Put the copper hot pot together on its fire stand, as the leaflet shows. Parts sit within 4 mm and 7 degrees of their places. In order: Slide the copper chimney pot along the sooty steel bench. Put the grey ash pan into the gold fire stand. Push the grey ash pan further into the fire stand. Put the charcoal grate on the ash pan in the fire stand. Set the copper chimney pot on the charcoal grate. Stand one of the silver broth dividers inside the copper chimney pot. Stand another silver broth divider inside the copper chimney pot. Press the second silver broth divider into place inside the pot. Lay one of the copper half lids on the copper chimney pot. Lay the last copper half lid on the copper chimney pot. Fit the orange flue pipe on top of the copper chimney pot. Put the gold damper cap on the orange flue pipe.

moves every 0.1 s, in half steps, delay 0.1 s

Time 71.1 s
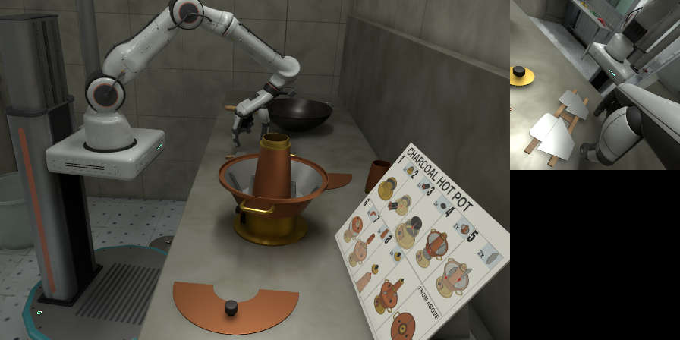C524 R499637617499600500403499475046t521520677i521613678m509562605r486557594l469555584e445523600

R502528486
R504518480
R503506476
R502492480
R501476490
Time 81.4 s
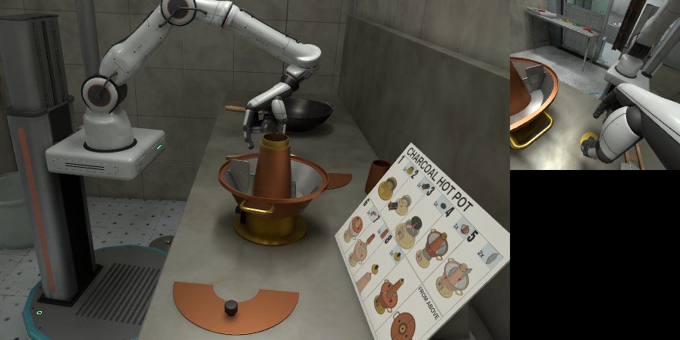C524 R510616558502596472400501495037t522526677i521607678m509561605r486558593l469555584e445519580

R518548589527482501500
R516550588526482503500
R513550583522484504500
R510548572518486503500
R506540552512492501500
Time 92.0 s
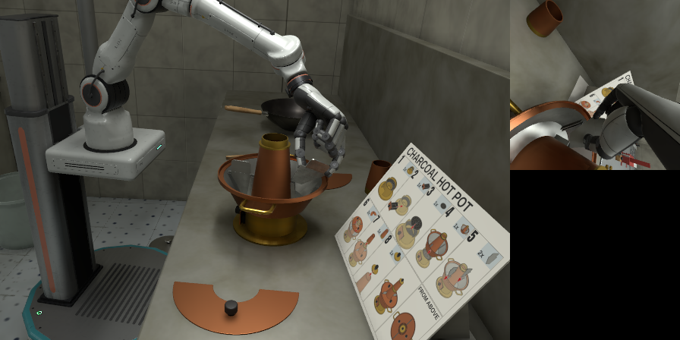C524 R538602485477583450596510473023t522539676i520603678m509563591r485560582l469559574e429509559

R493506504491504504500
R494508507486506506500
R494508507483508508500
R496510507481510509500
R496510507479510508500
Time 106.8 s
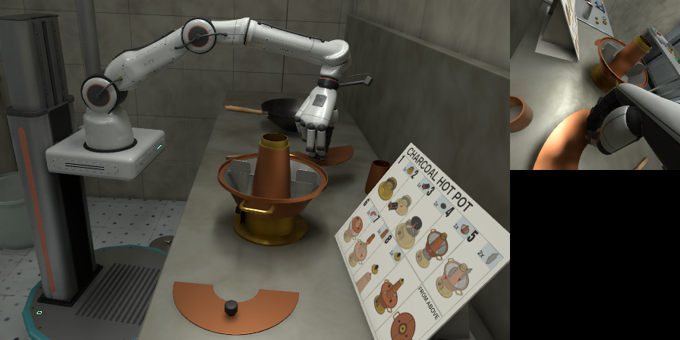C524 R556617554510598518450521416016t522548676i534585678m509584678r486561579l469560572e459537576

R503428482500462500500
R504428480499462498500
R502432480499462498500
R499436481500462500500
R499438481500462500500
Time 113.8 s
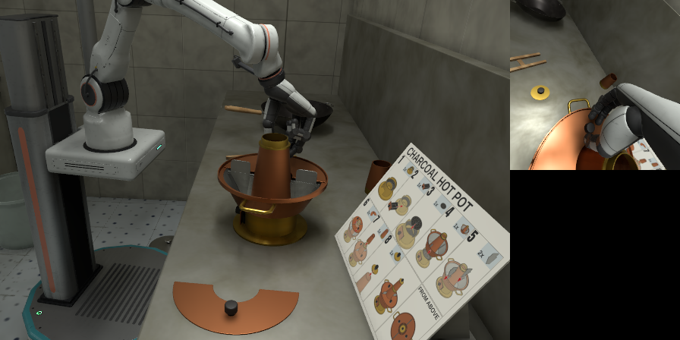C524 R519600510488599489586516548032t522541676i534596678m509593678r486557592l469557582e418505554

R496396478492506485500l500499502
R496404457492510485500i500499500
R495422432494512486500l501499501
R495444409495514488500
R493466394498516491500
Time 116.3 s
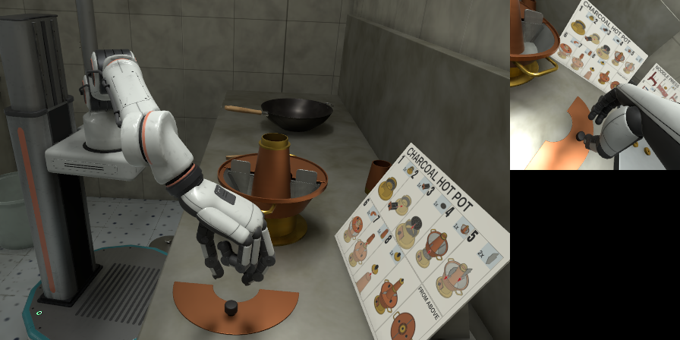C524 R491626408500600499600500492034t521539676i534594678m509594678r486557594l470555585e417553501

R498532499
R498512501
hold
R499496502
hold
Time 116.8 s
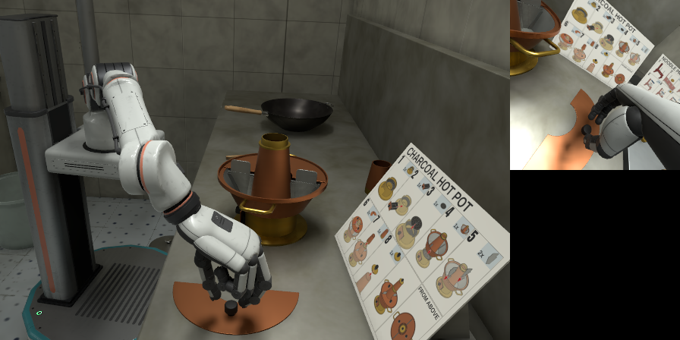C524 R491634407500600501600500491034t521539676i534594678m509594678r486557594l470555585e417559499

hold
hold
R499496504
hold
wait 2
R499514504
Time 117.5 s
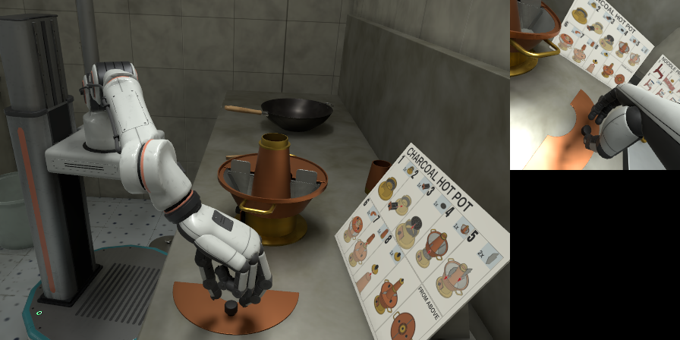C524 R491634407500600500600500491034t521539676i534594678m509594678r486557594l470555585e417558499

R499528504
R497536503
R497528503
R498514501
hold
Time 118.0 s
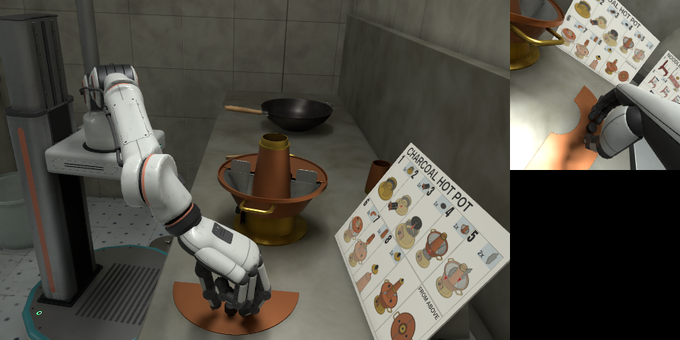C524 R491641408499600501600501491034t521539676i534594678m509594678r486557594l470555585e417560499

hold
Rt500502500i500496500m500498500
Rt500504500i500494500m500495500
Rt500504500i500494500
Rt500504500i500494500m500495500
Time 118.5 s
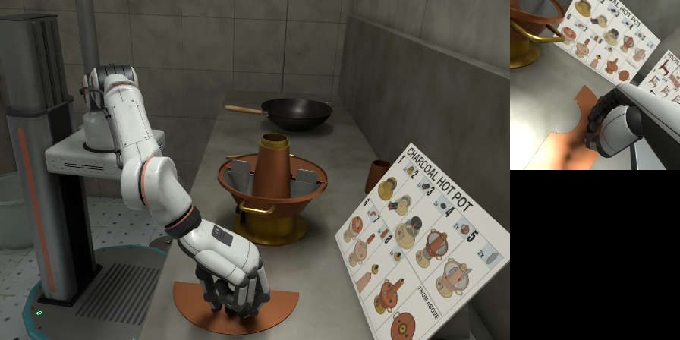C524 R491642407500600500600500491027t522542676i534589678m509591678r486557594l470555585e417560499

Rt500504500i500494500m500495500
Ri500498499m500495500
Rt499500500i500500499m500495500
Ri500497500m500500499
Rt501509498i499493499m500497498r500500498l500500498
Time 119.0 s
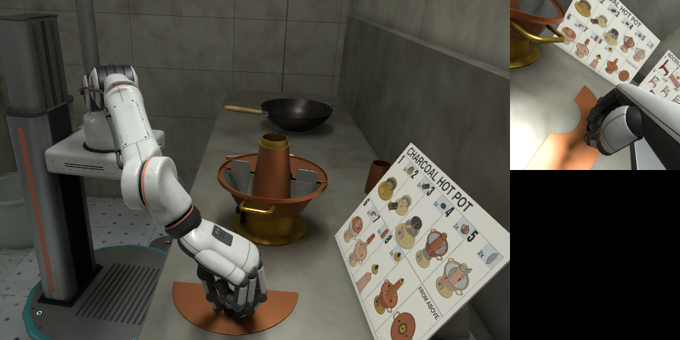C524 R491642407500600500600500491020t521544677i534585678m509585678r486557594l470555585e417560499

Rt502516495i498490497m500494497r500500496l501500496
Rt502517495i498492497r500500496
Rm500494498r500500496l501501496
Ri498492498r500500496l501501496
Rr500500496
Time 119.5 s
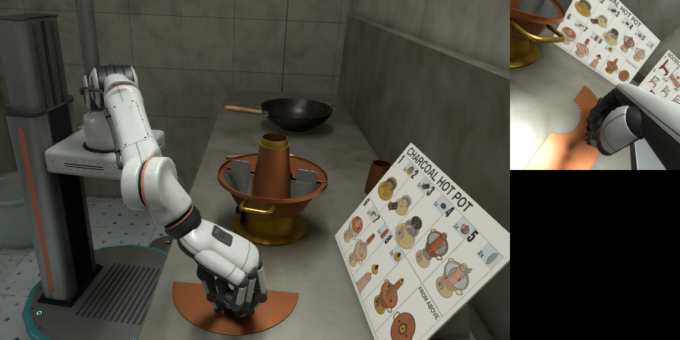C524 R491642407500600500600500491016t522546676i534583678m509584677r486557589l470556579e417560499

Rt501516496i498491497m499493498r500501496l500501497
R499494504t502517495r500501496l500501497
R499480504i499490497r499501496l500501497
R499460504t502518495m500493497r499501497l500501497
R500432508500502500500t502520494m500492497r499501497
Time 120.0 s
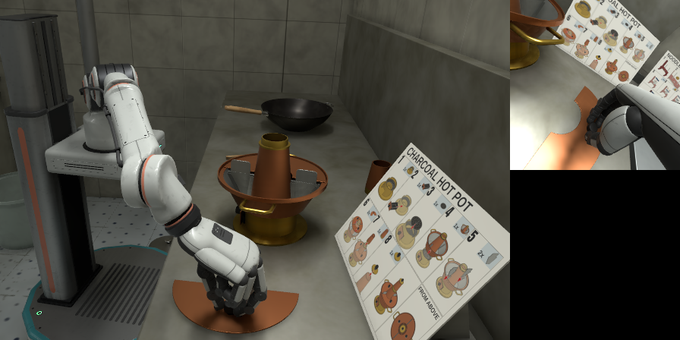C524 R491640407500600501600500491015t521546676i534582678m508584678r486558582l470558574e417559499

R503412518500504500500t502522493i497489496m500491496r500502498l500501498
R509398534500504500500l500501499
R513396548500506500500r500502499
R518402561500508500500r499502499
R519412570502508501500
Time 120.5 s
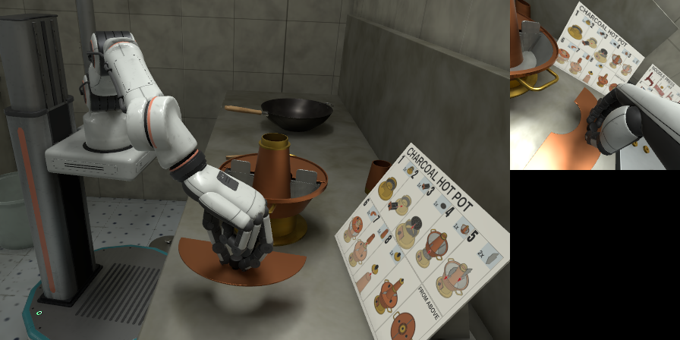C524 R493616415500600500599500486015t521547676i534582678m509584678r486560580l469559572e416541506

R521420579502508501500
R523426586500508500500
R521434592500508500500
R522440596502506501500
R521450600502506501500
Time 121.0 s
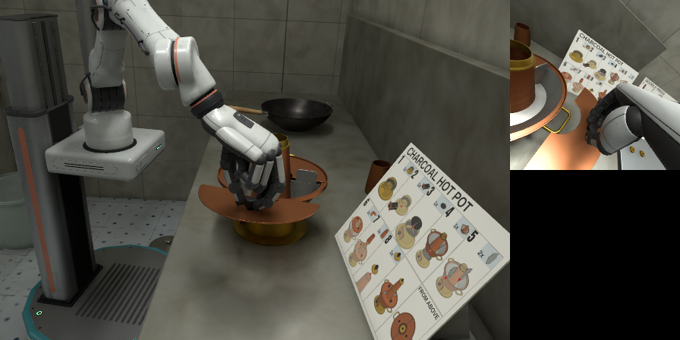C524 R500597437500600500598500478015t521547676i534582678m509584678r485561579l469559572e414518525

R520460604502506501500
R517478601502506501500
R516494590502504501500
R511510563502502501500
R504518537
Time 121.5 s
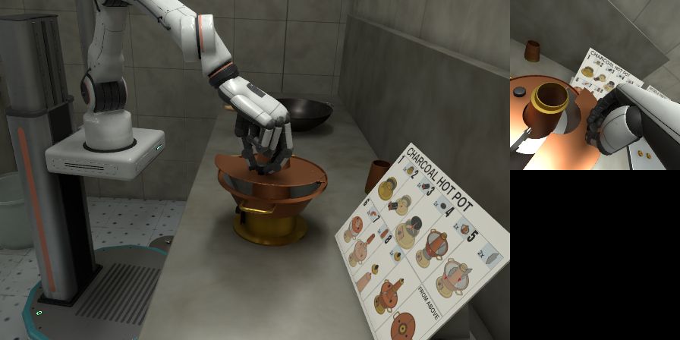C524 R505591463500600500596500473015t521547676i534582678m509584678r485561579l469559572e409504545

R500514515
R499504504
R500496500500500500500
R498496501
hold
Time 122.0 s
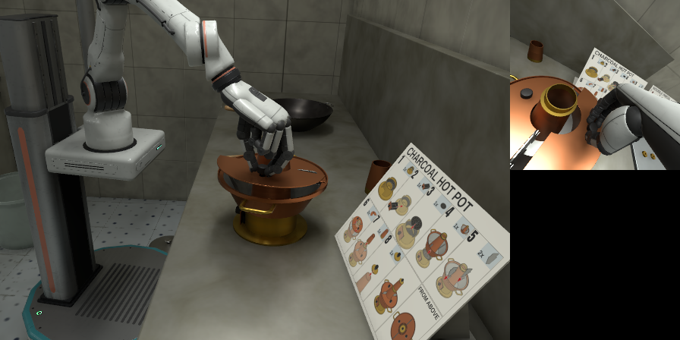C524 R506594466500600500596500473015t521547676i534582678m509584678r485561579l469559572e409503547

hold
R498494501505498497500
R498494501508496494500
R500500508509496492500
R503506518506498493500
R503514524
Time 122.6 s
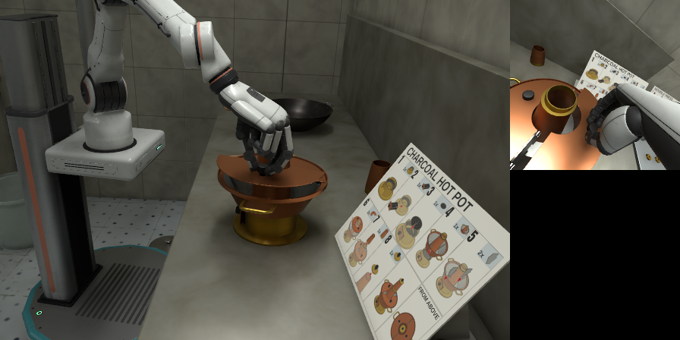C524 R506594466503600505597498475015t521547676i534582678m509584678r485561579l469559572e409504545

R502520521
R502526515
R500528508
R499526504
R499520504
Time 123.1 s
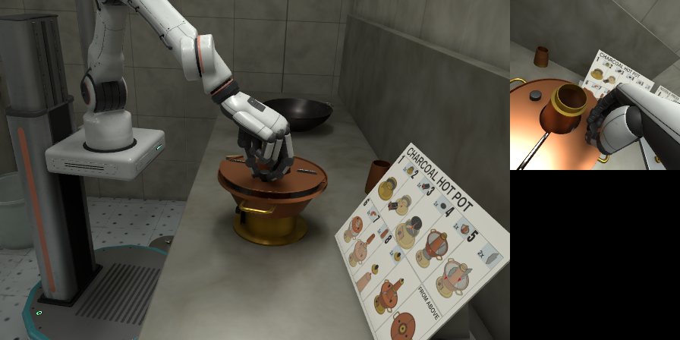C524 R507601471504600506597497475015t521547676i534582678m509584678r485561579l469559572e409504546

R499512504
R499510504
R498504501
hold
hold
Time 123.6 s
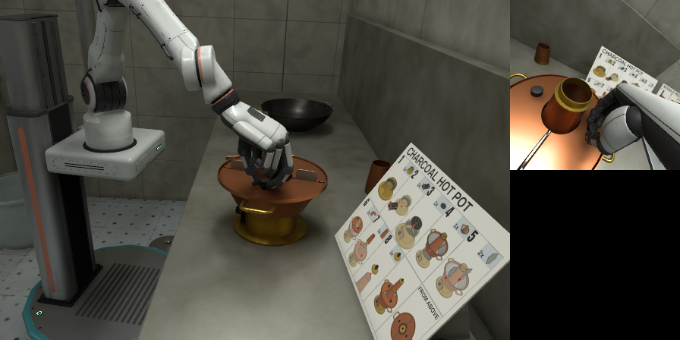C524 R507605471504600506597497475015t521547676i534582678m509584677r485561579l469559572e410504545

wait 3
R498498501
hold
hold
R498500501t501511497i499494498m500496498
Rt500499500i500499500m500499500
Ri500501500m500501500
Rt500498500i500502500m500501500
Rt500498500i499502500m500502500
Rt500498500i499502500m500503500
Rt500495500i499509499m500506500r500500504l501498504
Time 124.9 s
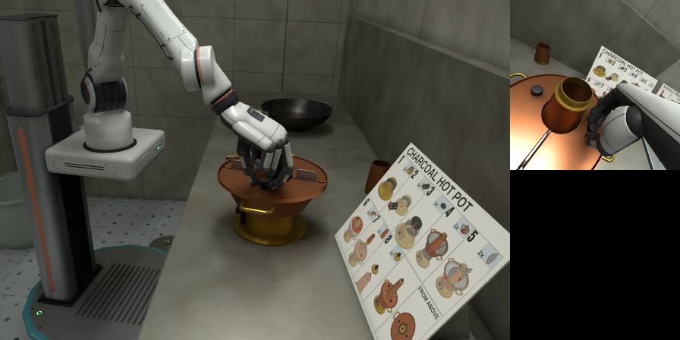C524 R507605471504600506597497475021t521544676i534586679m509587678r485561579l469559572e410504545

Rt500497500i500509499r500498505l500498504
Ri500506499r500497510l501497508
Ri501500500l500499505
R499488502r500500505l501500504
R499472502r500500503l501500502
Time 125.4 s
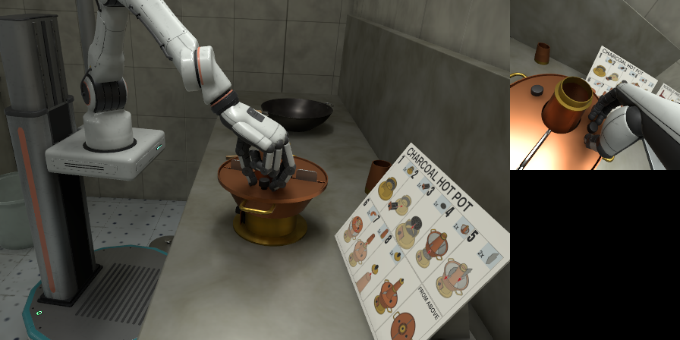C524 R507605471504600506597497475031t521540676i534593678m509592678r486558590l469556580e410504545

R499450502499498498500t500494500i500506500m500506500r500500503l501500502
R499430504495498494500t500488500i500512500m500512500l500500502
R506416508492498493500t500484500i500516500m500516500r500499502l500500502
R521404514488496490500t500485500i500514500m500515500
R541408522489492488500m500509500l501499501
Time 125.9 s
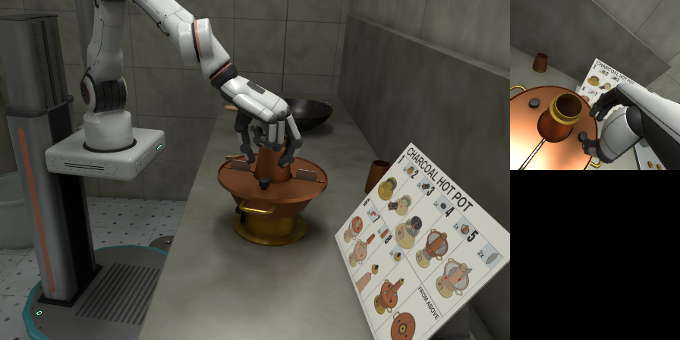C524 R509588472509600501597492477059t521527677i534607678m509607678r486557593l469556584e406502550

R558426531491490489500l501499501
R576446539492486491500
R587468546493484494500
R589486551497484495500
R590498555500484494500
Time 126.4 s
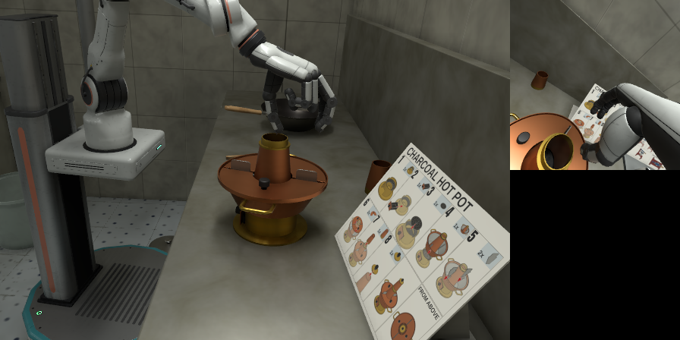C524 R528573481516599495598483489072t521520676i534612678m509613678r486557594l470555585e409501553

R588508557500484494500
R585516560501484496500
R582522563501484496500
R579526565501484496500
R577530566503484497500
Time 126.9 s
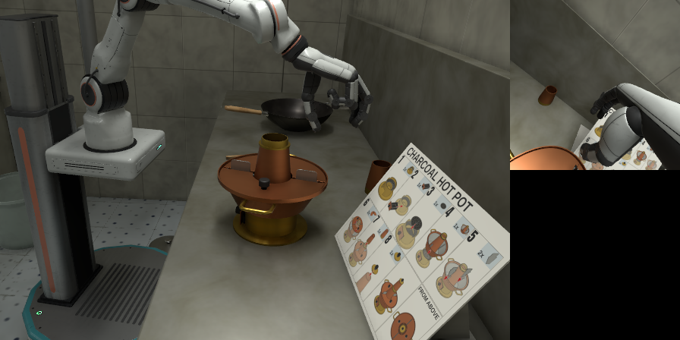C524 R552577496519598498598482504072t521520676i534612678m509613678r486557594l470555585e422508550

R574534567503486497500
R572538567501486496500
R570540568501486496500
R565542569503486497500
R565546571502486499500
